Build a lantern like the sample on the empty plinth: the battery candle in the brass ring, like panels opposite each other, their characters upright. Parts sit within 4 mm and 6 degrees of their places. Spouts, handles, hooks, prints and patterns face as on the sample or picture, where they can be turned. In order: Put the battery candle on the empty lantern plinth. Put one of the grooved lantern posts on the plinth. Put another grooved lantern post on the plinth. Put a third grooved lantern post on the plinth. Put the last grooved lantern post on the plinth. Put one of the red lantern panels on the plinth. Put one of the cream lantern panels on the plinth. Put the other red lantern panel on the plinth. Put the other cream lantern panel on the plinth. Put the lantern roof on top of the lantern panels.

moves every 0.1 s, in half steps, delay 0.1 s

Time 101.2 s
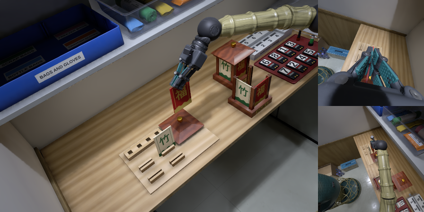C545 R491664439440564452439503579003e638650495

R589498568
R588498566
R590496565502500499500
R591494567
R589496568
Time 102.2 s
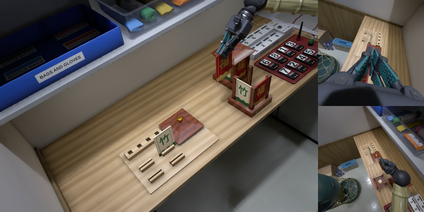C545 R539661475439563452439500579003e688659503

R589498568502500499500
R585504565
R576514556
R548532534
R519544515
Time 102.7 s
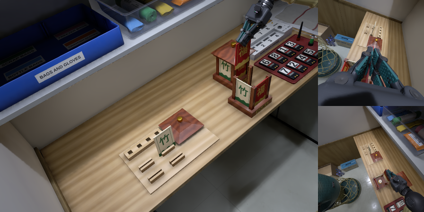C545 R560661491439563453439500579003e708663500

R501540502
R496526497
R499512498
hold
R499500498
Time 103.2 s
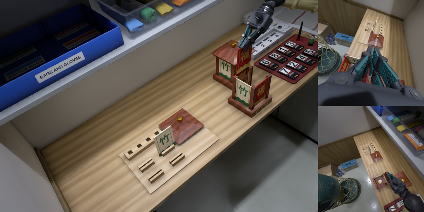C545 R563669493439564453439500579003e712666500

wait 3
R499498498
hold
R498498496
hold
hold
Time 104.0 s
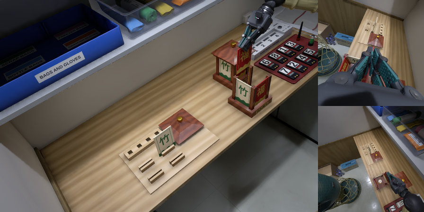C545 R562669493439564453439500579003e712666500

hold
R500502500
R500506500
R497510499
R497512499
R499512498
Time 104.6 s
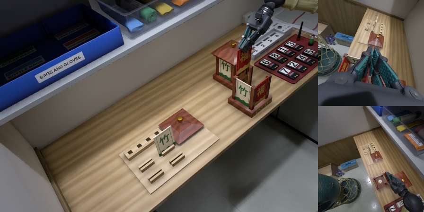C545 R562671493439564453439500579003e712666500

R500510500
R500508500
R499506498
R499502498
hold
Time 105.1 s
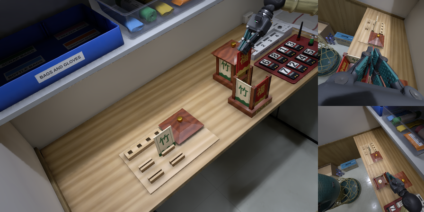C545 R562673493439564453439500579003e712667500

hold
R499510498
R499526498
R499548498e506524499
R500566500e513532498
R500578500e513536498
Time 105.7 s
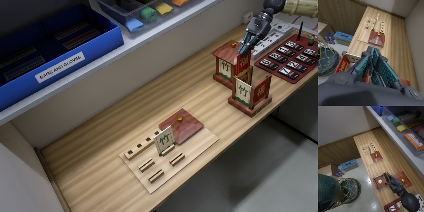C545 R562679493439564453439500579003e713669500

R499578498501500502500
R498582496
R497574499
R499560498
R499540498
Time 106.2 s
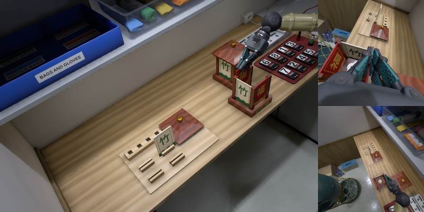C545 R562700493438563453439499579003e716678499

R499526498
R499516498
R499508498
hold
hold
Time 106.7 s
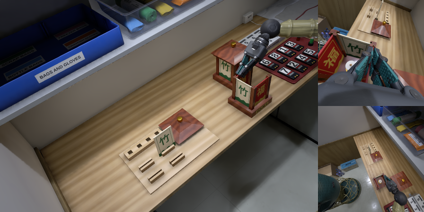C545 R562707493438563453439499579003e716680499

R500500500
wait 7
R499500498500500500514
hold
hold
hold
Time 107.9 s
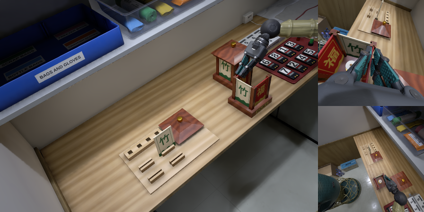C545 R562707493438563453439499579009e716680499

hold
hold
R500486500500500500503
R496470497500500500510
R480448485
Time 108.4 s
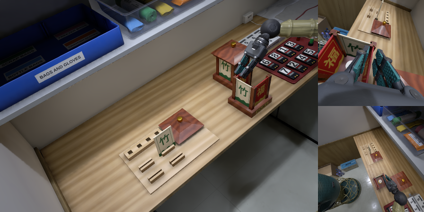C545 R562706493438563453439499579023e716680499

R458440469499500498500
R432456451
R417480438
R409492433
R410492435497500499500
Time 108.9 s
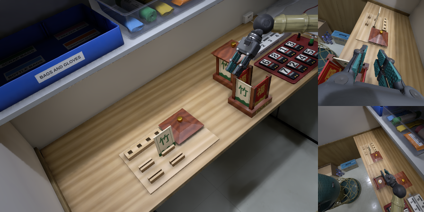C545 R549695483439564453439500579030e704674502

R409492433
R409492433e408494507
R410492435500500500500
R410494435
R410496435499500498500
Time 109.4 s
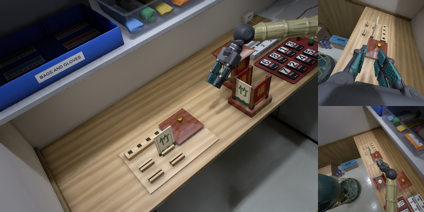C545 R525693466440564451438502579030e679671504

R410492435
R410492435498502501500
R412494434498502501500
R410498435
R410504435500500500500
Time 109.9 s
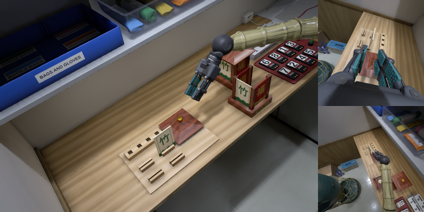C545 R501692448441563450438504579030e653667502

R412516434
R417526436500500500500
R425538441
R433544448
R453540463
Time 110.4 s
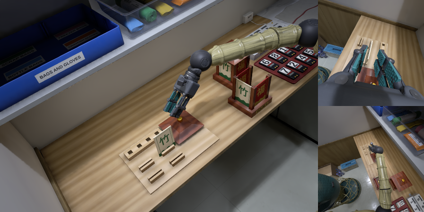C545 R478696431442564450438505578030e628666494

R473528477
R489512492
hold
R500500500
hold
